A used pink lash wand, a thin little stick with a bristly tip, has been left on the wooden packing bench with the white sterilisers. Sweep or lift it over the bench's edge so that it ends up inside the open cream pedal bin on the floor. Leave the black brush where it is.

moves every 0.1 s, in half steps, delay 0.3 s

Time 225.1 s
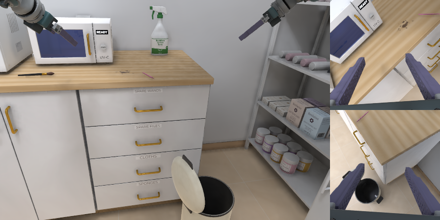C528 R578539485436572526543506590080e600488417 L417536442512558581586534462080e457484373

hold
Re516488498
Re541470495
Re559454496
Re564446502
Re560442510
Re557440517
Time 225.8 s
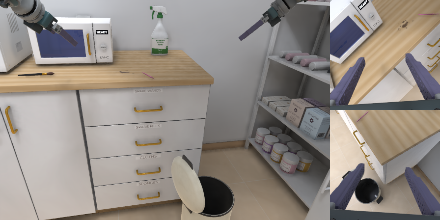C528 R578539485436573525543506590080e607483416 L417537442512558581586534462080e457484373

Re551442525
Re544442529
Re538442534
Re533446538
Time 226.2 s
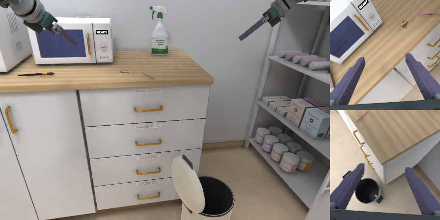C528 R578539485436573525543506590080e618472419 L417536442512558581586534462080e457484373

Re527450540
Re520454540
Re514458539
Re510464540
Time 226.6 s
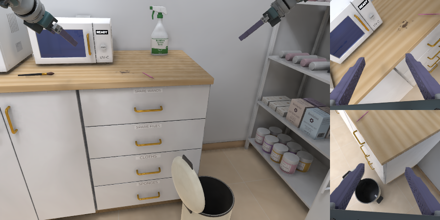C528 R578539485436573525543506590080e625461427 L417537442512558581586534462080e457484373

R492500503501502502460
R478500507504504505460e498502511 L500500497
R454500515506506511460 L501500494
R430502520508510514500 L501500492
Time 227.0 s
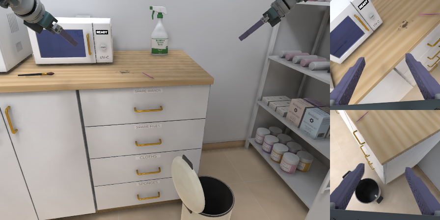C528 R577539485436572526544506590080e627454434 L417537442512558581586534462080e457484373

R409504525510514517460 L502500489
R397504526512518516468 L502500486
R392502525512518516500 L504500485
R391502521511518514500 L503500488
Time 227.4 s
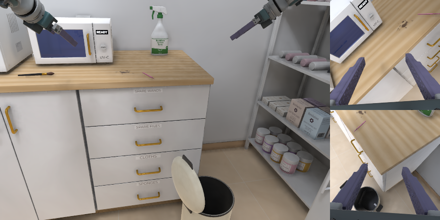C528 R563540489432564535550505587054e624461433 L417536440512558581586534462080e458483372

R390504517511516512500 L503500488
R391504514510518510500 L502500486
R393506510509518508500e449550542 L502500486
R394508504506518505500e439558528 L502500486
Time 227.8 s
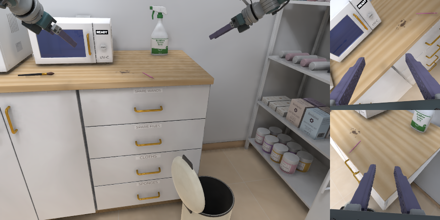C528 R541540493431554548559503581036e618472437 L417536437512558581586534462080e459483371

R393510500504516502500e426562518 L502500486
R394510499503516500500e418560513 L502500486
R394510494502518499500e409558505 L503500488
R394510489500518497500e398556491 L505500486
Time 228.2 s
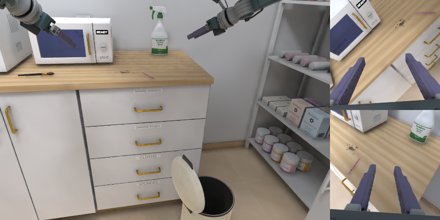C528 R523541495435550558567503574036e606483443 L418536435512558581586534463080e460482370

R396510485498518494500 L502500486
R397512482495518494500 L502500486
R403510480494516495500 L500500487
R415508479492514493500 L503500488
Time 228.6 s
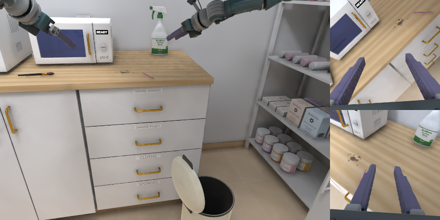C528 R499544492445551566577501564036e587494442 L418537432512558581586534462080e461482369

R434506482492512493500 L503500490
R455504486494508495500 L502500493
R474504492
hold
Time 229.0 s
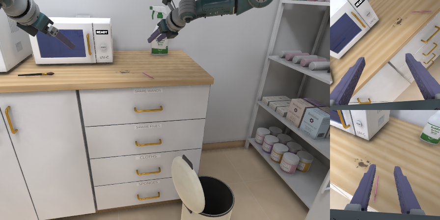C528 R485545489453556568582500557036e566497439 L419536430512558581586534462080e461481369

hold
R500500500
hold
hold
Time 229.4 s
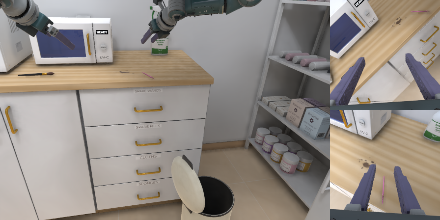C528 R482546488454557568583500556036e562497438 L419536429512558581586534462080e461481368

R500506500e501506504 L500508500e500508500
R500520500e501520504 L500520500e500520500
R500536500e500536503 L500536500e500536500
R500550500e497544500 L500548500e498546501
R500558500e496546498 L500558500e498550504
R500552500e497544500 L500552500e500548503
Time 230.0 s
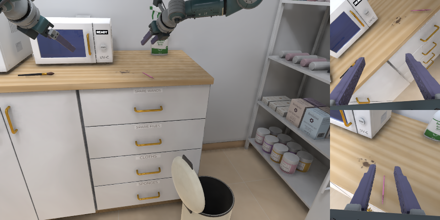C528 R482551488454557568583500556036e562500439 L419541429512558581586534462080e461484369

R500546500e499544498 L500548500e500546500
R500542500e500544500 L500542500e502544499
R502544499e500546500 L500544500e500544500
R500546500e498544501 L500546500e500544500
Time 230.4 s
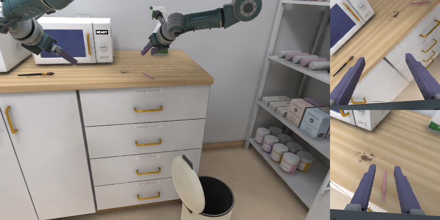C528 R482561488454557568583500556036e561509438 L419552429512557581586534462080e461494369

R500544500e498544501 L500544500e500544500
R500542500e500544500 L500542500e502544499
R500542500e500544500 L500542500e502544499
R500544500e500546500 L500544500e502544499
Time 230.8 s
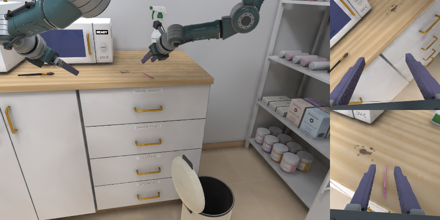C528 R482569488454557568583500556036e561518438 L419560429512558581586534462080e461503369

R500534500e501546502 L500534500e501542494
R500520500e503532500 L500520500e502528493
Re501514502
hold
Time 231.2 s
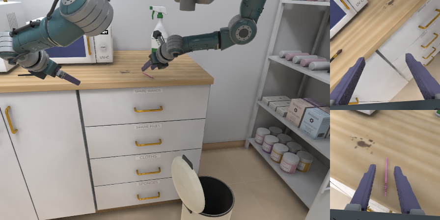C528 R482577488454557568583500556036e562527438 L419568430512558581586534462080e461511369

R500500500 L500500500
hold
hold
hold
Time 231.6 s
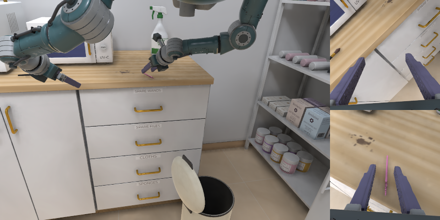C528 R482577488454557568583500556036e562528439 L419568429512558581586534462080e461513368

R500504503
R499508506
R502510509
R502510509
R502510509
R501512504
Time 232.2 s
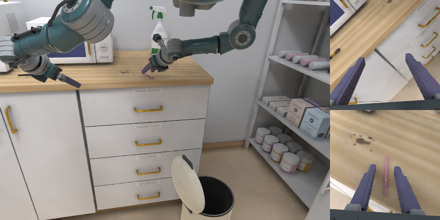C528 R482579489454557568583500556036e562528439 L419568429512558581586534462080e461513368

R501512502
R500512500
R498508501
R500508500
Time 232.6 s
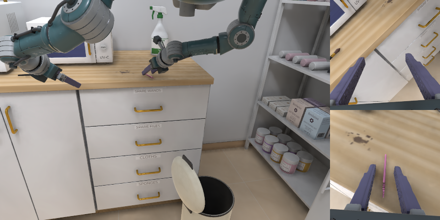C528 R482581490454557568583500556036e561528439 L419568429512558581586534462080e461513368

R500508500
R500508500
R500500500
hold
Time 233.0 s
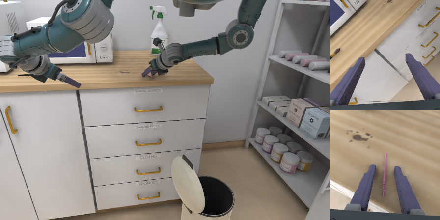C528 R482582490454557568583500556036e560528439 L419568429512558581586534462080e461513368

hold
hold
hold
hold
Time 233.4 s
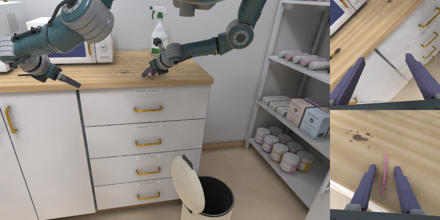C528 R482582490454557568583500556036e560528439 L419568429512558581586534462080e461513368

hold
R500498500
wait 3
R500500500500502500464
hold
R500500500500500500500
hold
